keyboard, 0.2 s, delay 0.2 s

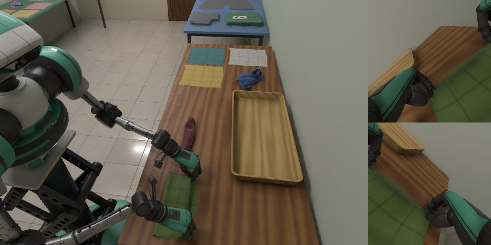R -29 867 416, 11 99 0, 99 -11 -4, 0, tips 16 45 122, 22 55 125, 4 55 124, -12 50 122, -28 53 109. L 3 868 636, 10 99 -2, -96 10 25, 0, tips 15 -48 121, 21 -55 126, 4 -52 124, -12 -49 122, -28 -52 110. Base. Camera 1680, -2 66 75, 100 3 0

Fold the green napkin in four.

R> d4 f4 L> d5 f4 s1
